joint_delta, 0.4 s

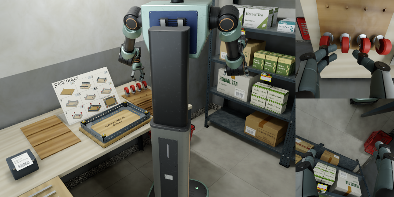R joints 20 10 90 10 -109 -90, 514 -300 221, 0 0 -100, 0 100 0, 126, tips 0 -75 146, 12 74 147, -12 74 147. L joints 21 24 63 22 -85 -44, 508 436 114, 0 0 -100, -83 55 0, 33, tips 0 26 145, 12 -25 147, -12 -25 146. Torso joints 917. Base. Camera -1195 -305 895, 83 32 -46, 34 -94 -6

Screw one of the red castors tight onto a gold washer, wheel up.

R500500499500500500500t500500500i500500500m500500500 L507492464493528490501t500500500i500499500m500500500 B500500500
